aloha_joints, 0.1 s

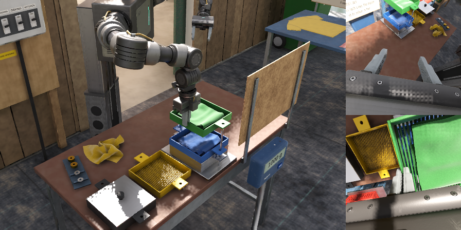R joints 113 61 -125 118 -72 4 -4, 426 -420 225, -1 1 -100, 52 85 0, 4. L joints 96 66 -96 138 -34 13 83, 386 155 357, 5 -81 -58, -100 -7 0, 71. Torso joints 828. Base. Camera 637 -1599 1049, -18 81 -55, 97 22 1
[1.680, 1.157, -1.671, 2.407, -0.594, 0.225, 1.448, 0.64, 1.981, 1.063, -2.179, 2.064, -1.262, 0.069, -0.073, 0.03, 0.828, 0.000, 0.000, 0.000]

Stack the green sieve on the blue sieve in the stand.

[1.680, 1.158, -1.671, 2.407, -0.594, 0.225, 1.448, 0.64, 1.966, 1.067, -2.179, 2.060, -1.248, 0.057, -0.081, 0.00, 0.828, 0.000, 0.000, 0.000]
